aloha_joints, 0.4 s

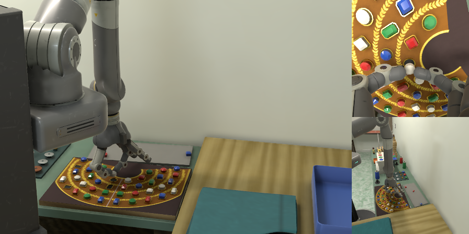R joints -35 58 -1 122 21 -4 11, 392 219 46, 5 0 -100, 100 7 5, 12, tips 0 -20 158, 30 118 163, 0 16 160, -30 121 160. Torso joints 899. Base. Camera -590 -1088 892, 64 67 -37, 73 -68 2
[-0.613, 1.012, -0.012, 2.137, 0.370, -0.062, 0.199, 0.08, 0.000, -0.020, 0.158, 0.030, 0.118, 0.163, 0.000, 0.016, 0.160, -0.030, 0.121, 0.160, 0.899, 0.000, 0.000, 0.000]

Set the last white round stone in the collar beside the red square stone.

[-0.604, 1.060, -0.002, 2.110, 0.373, -0.089, 0.205, 0.06, 0.000, -0.019, 0.157, 0.030, 0.121, 0.160, 0.000, 0.015, 0.159, -0.030, 0.121, 0.161, 0.899, 0.000, 0.000, 0.000]
